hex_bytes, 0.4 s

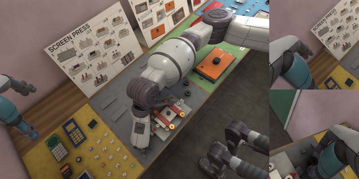R -24 625 94, 0 100 1, -26 1 -97, 11, tips 22 36 153, 23 81 154, 9 54 84. L -314 322 127, 0 100 0, 43 0 -90, 119, tips 21 14 152, 30 -130 154, 6 -130 154. Camera 648, -9 88 47, 99 10 0

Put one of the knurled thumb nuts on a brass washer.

8476AA62D8007FF7ACFFF80080080080080080080180D7D3800800800800800800000800800800800800800800800800
